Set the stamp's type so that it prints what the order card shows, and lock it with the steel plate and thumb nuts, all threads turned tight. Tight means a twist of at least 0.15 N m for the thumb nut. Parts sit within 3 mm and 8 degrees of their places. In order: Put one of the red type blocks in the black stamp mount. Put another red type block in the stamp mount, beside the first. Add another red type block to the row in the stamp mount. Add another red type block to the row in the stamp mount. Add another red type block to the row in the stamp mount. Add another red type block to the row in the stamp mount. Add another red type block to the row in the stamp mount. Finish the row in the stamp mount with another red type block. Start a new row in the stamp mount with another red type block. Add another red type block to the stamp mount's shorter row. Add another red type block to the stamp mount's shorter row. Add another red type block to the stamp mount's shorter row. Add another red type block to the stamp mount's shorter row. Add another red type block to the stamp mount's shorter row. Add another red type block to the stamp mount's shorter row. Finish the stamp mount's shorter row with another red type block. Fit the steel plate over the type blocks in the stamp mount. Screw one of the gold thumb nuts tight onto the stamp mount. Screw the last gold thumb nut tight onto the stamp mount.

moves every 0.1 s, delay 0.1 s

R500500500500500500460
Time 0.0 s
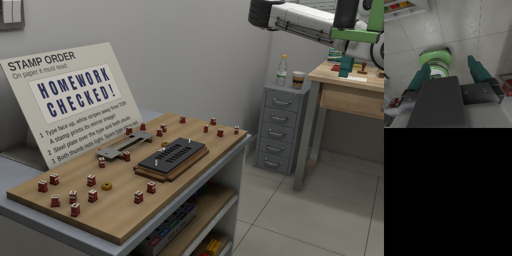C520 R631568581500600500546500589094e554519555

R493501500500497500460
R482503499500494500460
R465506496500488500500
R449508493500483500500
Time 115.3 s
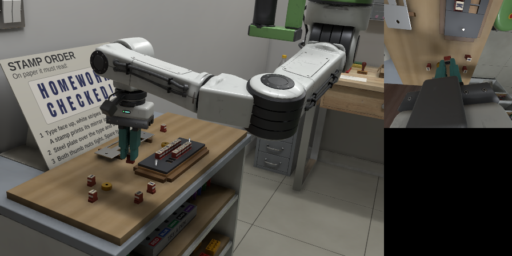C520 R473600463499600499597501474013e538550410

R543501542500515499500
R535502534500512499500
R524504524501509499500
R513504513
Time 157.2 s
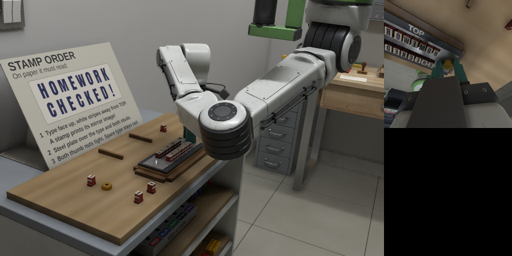C520 R503608511500600500471500596029e520569433

R500500500500444500500e501502500
R500499500500444500500e499497499
R500500500500444500500e501503501
R500499500500454500483
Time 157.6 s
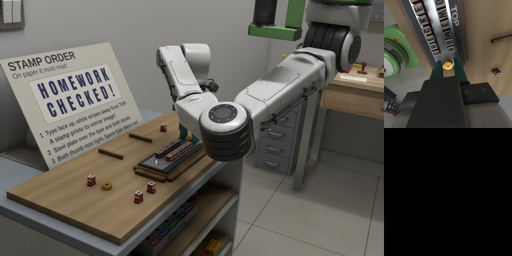C520 R503608511500600500410500543029e520570433

R500500500500476500500
R501500500500493500500
hold
hold
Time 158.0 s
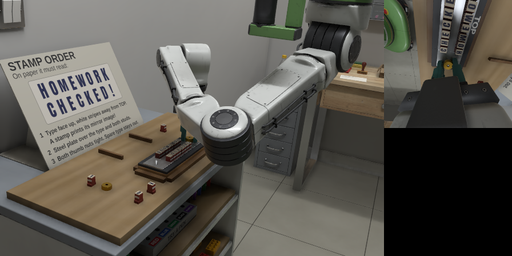C520 R503609511500600500401500512023e521573434

hold
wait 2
R500500500500524500500e496489496
R500500500500548500500
R500500500500558500500e494478493
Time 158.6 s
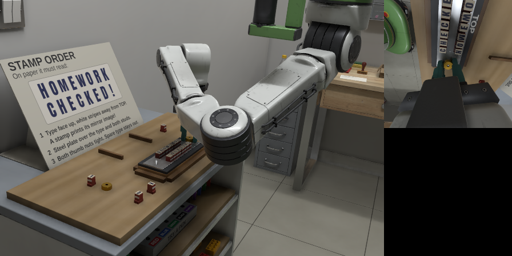C520 R503609511500600500403500525022e520571433

R500500500500559500500
R500500500500559501500
R500500500500559501500e495481496
R500500500500559500500
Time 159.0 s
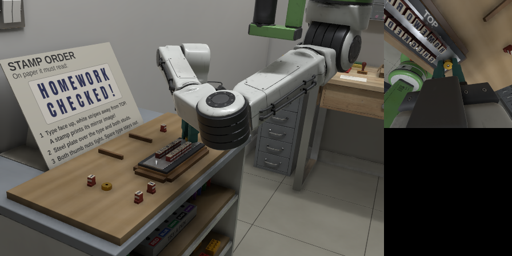C520 R503609511500600500456500590022e518562431

R500500500500559500500
R500500500500559500500e496482497
R500500500500559500500
R500500500500559500500
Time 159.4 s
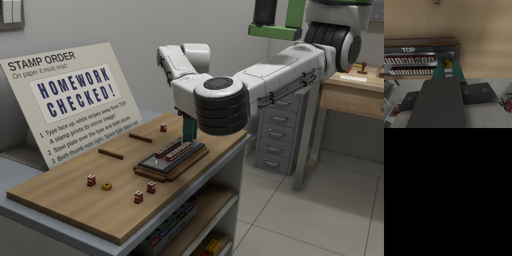C520 R503609511500600500550500586022e515553430

R500500500500559500500e496483499
R500500500500559500500
R500500500500559500500
R500500500500558500500e499496500
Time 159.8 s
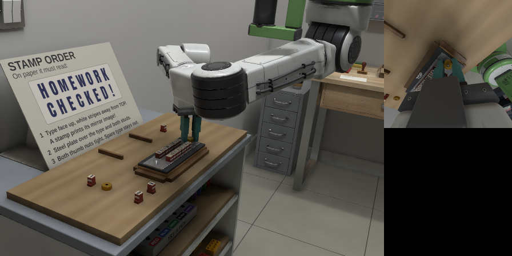C520 R503609511500600500598500517022e514547429

R500500500500557500500
R500500500500556500500e500500500
R500500500500556500500e501503500
R500500500500556500500
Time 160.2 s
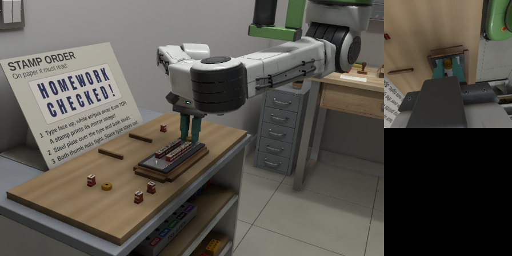C520 R503609511500600500579500438022e514546429

R500500500500556500500e500501500
R500500500500556500500
R500500500500556500500e500501500
R500500500500556500500
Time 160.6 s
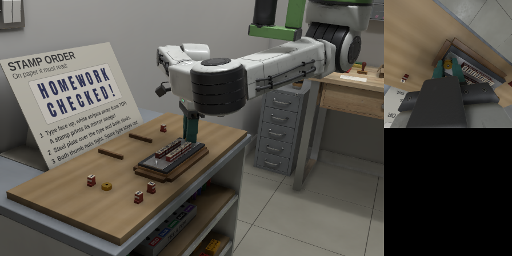C520 R503609511500600500508500400022e514546429

R500500500500556500500e500502501
R500500500500544500500
R500500500500522500500
hold
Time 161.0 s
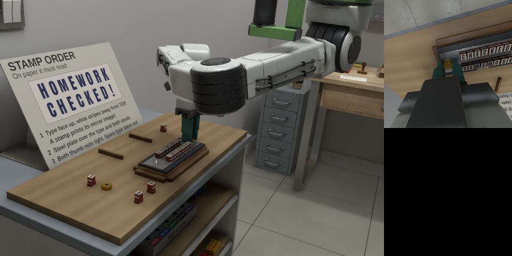C520 R503609511500600500442500418022e514546429

hold
R500500500500500500510
R500500500500500500507
hold
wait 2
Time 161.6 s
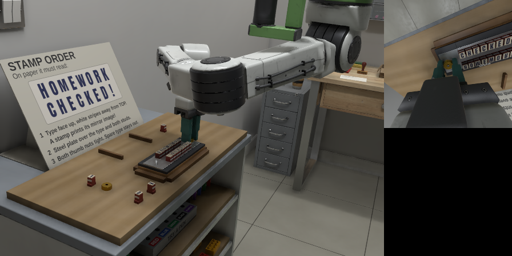C520 R503609511500600500441500419029e514546430

hold
R500500500500496500500
R500500500500476500500
R500499500500454500500
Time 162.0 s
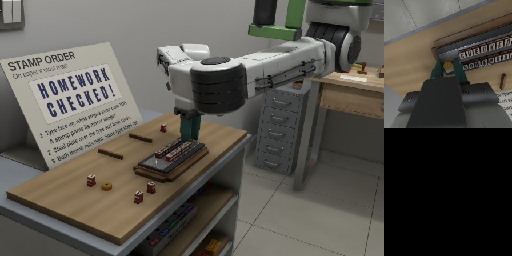C520 R503609511500600500453500412029e514547429

R500499500500443500500
R501500500500441500500
R501500500500441500500
R500500500500441500500
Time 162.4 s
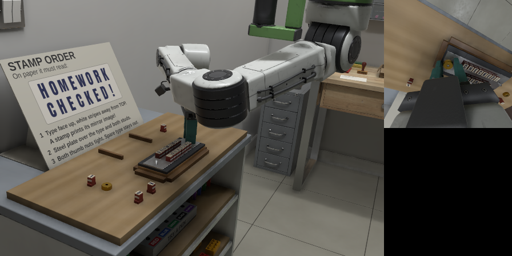C520 R503609511500600500536500407029e516554429

R500500500500441500500e503513503
R500499500500441500500
R500499500499442500500
R500500500500441500500
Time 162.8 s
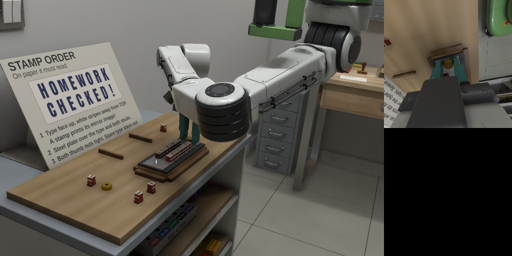C520 R503609511500600500594500467029e517561430

R500500500500441500500
R501500500500441500500
R501500500500443499500
R500500500500444499500e501505502
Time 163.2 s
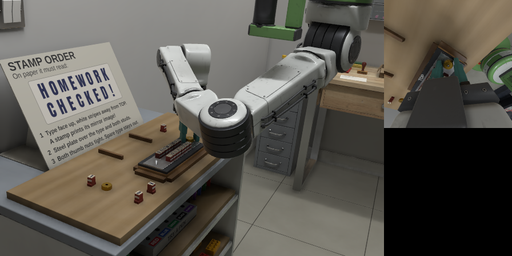C520 R503609511500600501587500550029e520570432

R500500500499444500500e498499501
R500499500499444500500e498496500
R500500501500444500500e500500500
R500500500500444500500e501504501
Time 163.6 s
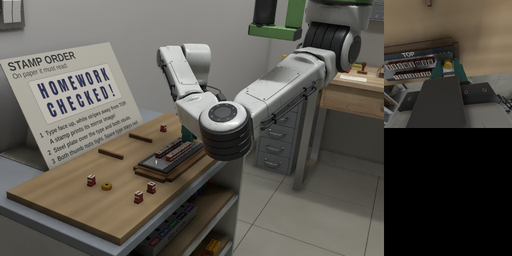C520 R503609511500600500522500598029e520569433

R501500500500444500500e500502501
R500499500500444500500e500501500
R500499500501444500500e500498499
R500500500501443500500e502502499
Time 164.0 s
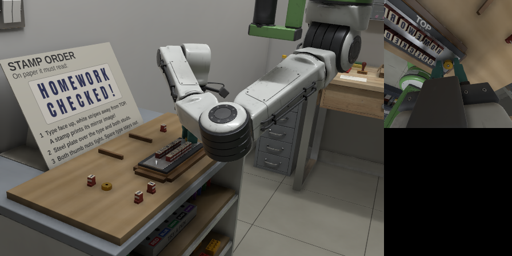C520 R503609511500600500443500582029e520570433

R500500500500443500500e500498499
R500500500500444500500e501503502
R500499500500455500483
R501499500500476500500
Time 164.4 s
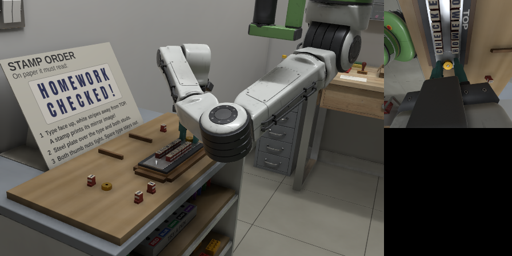C520 R503609511500600500402500519029e521572433

R501500500
hold
hold
hold
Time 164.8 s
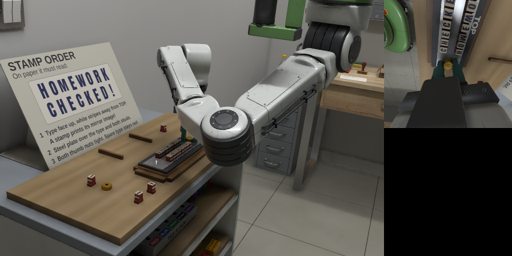C520 R503609511499600500401499513022e521573434

hold
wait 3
R500500500500524500500e497489496
R500500500500548500500
R500500500500558500500
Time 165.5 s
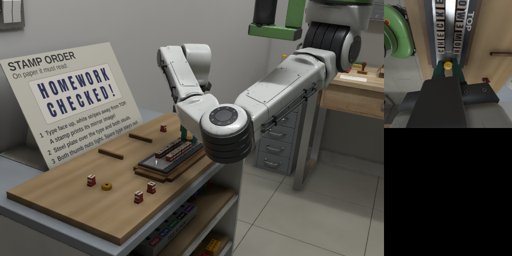C520 R503609511500600500411500545022e520569432

R500500500500559500500e494479494
R500500500500559500500
R500500500500559500500
R500500500500559500500e495480497
